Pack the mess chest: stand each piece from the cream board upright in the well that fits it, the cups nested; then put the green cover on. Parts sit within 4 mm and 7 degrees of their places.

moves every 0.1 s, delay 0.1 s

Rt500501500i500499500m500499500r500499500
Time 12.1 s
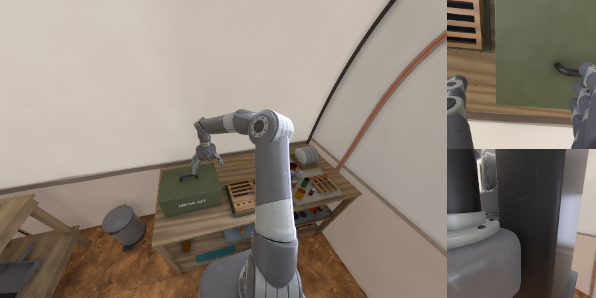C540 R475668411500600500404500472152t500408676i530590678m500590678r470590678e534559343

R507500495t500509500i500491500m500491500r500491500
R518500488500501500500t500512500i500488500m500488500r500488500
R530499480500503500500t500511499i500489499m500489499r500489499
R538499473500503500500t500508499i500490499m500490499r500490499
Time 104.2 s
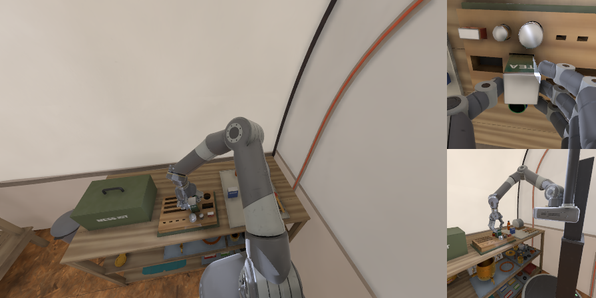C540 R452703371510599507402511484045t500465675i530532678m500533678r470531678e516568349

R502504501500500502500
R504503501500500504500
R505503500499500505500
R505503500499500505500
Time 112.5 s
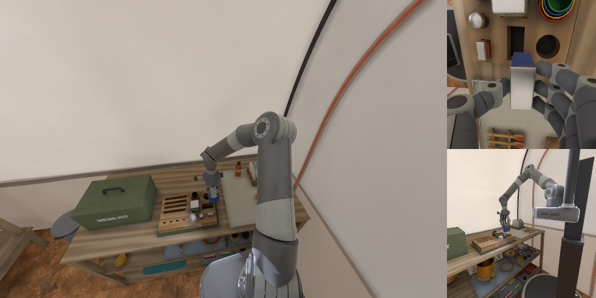C540 R483699385502600491483509598030t500474675i530526678m500526678r470527678e537561345

R481513490498500500500e488511509
R492509496e494507506
R497503498e499503502
hold
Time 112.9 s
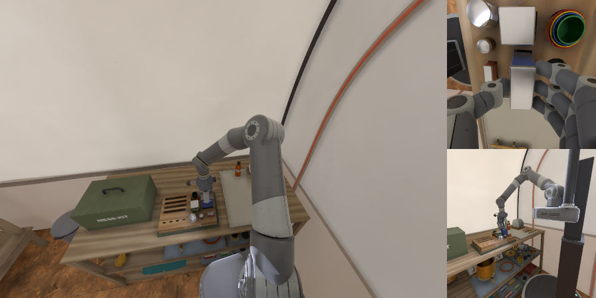C540 R474704379503599488484512598030t500474675i530526678m500526678r470527678e531566348

hold
hold
R500500501499500500500
R500501501498500500500
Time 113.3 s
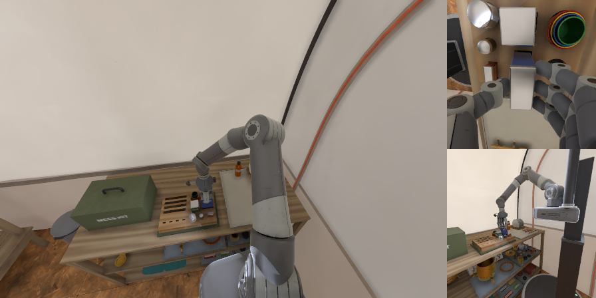C540 R473703379502599488484512598030t500474675i530526678m500526678r470527678e531566349

R500503501498500500500
R500504500
R500503500
R500502501
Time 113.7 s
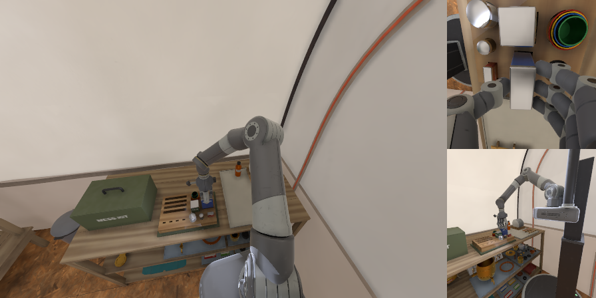C540 R473705379502599486484515598030t500474675i530526678m500526678r470527678e531568350

R500502502
R500503501
R500504499501500500500
R501504497503500501500
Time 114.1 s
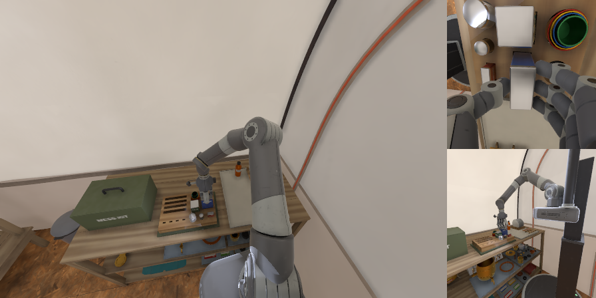C540 R473706380502599486484515598030t500474675i530526678m500526678r470527678e531569351

R501504496505500501500
R502503495505500501500
R501503496505500501500
R500503496505500501500
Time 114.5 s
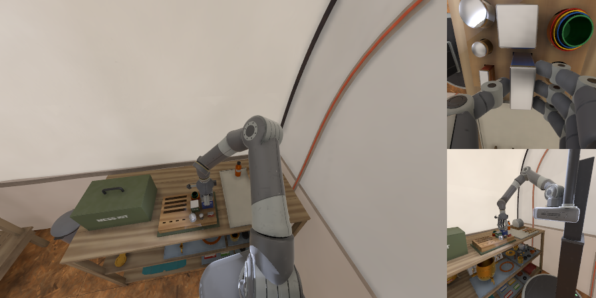C540 R474708378501600492484508598030t500474675i530526678m500526678r470527678e530567349

R500504497
R500505499501500500500
R500505500
R500505499501500500500
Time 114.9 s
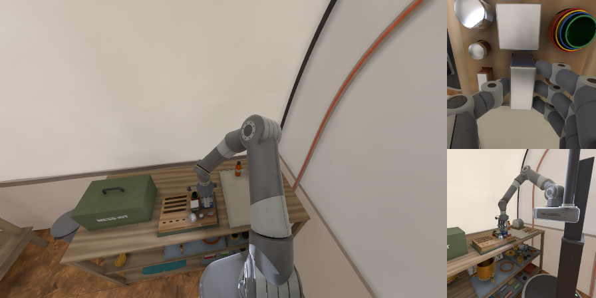C540 R474710377500600496484504599030t500474675i530526678m500526678r470527678e528565348

R500505499
R500505499
R501505500
R501505499
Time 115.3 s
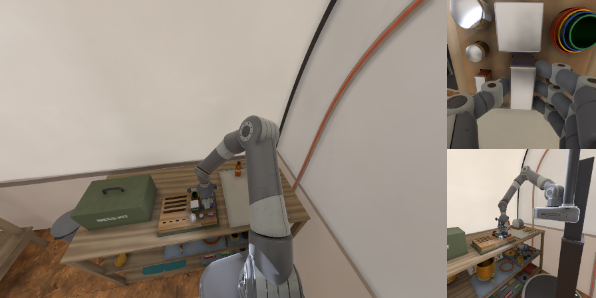C540 R474713377500600497484503599030t500474675i530526678m500526678r470527678e527566349

R500505499501500500500
R499503500
hold
hold
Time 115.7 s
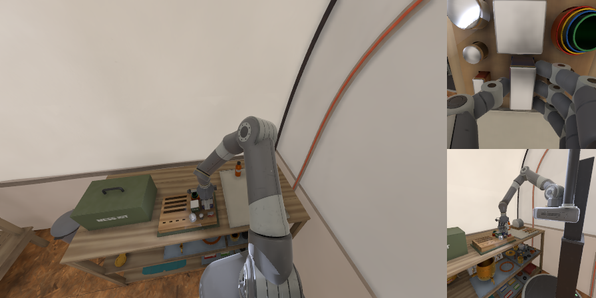C540 R474715377500600498484502599030t500473675i530526678m500526678r470526678e526567350

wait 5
Rt500506498i500496499m500496499r500496499
Rt500502500i500499500m500499500r500499500
Rt500499500i500501500m500501500r500501500
Rt500498500i500503500m500503500r500503500
Rt500497500i500504500m500504500r500504500
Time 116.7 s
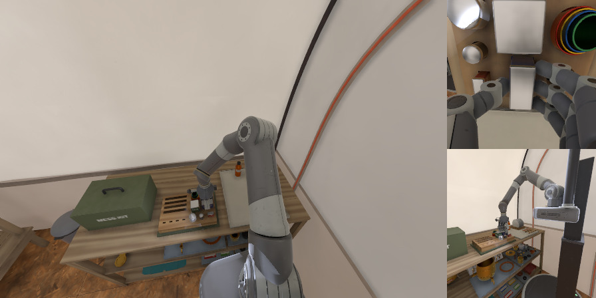C540 R474715377500600498484502599032t500472676i530527678m500527678r470527678e526567350

Rt500497500
Rr500501500
Rt500498500
R500497500t500498500
R500486500r500501500
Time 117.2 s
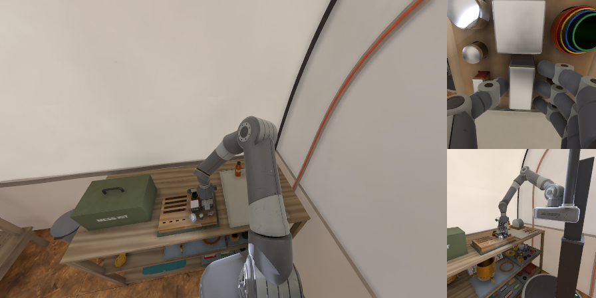C540 R474715377500600498484502599039t500469676i530530678m500531678r470530678e526567350

R501473501
R505461505500499500500
R510456512499497500500t500495500i500505500m500505500r500504500
R516459521499495500500t500491500i500509500m500509500r500508500
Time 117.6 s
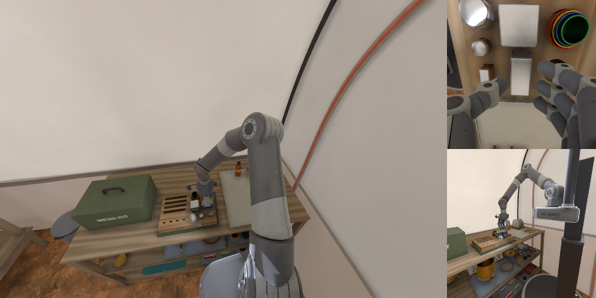C540 R475704378500600498483502599040t500467676i530531678m500531678r470531678e530560345

R521466529500494500500e524493492
R526474535500493500500r500505500e524500497
R529482539500492500500
R530488541500492500500
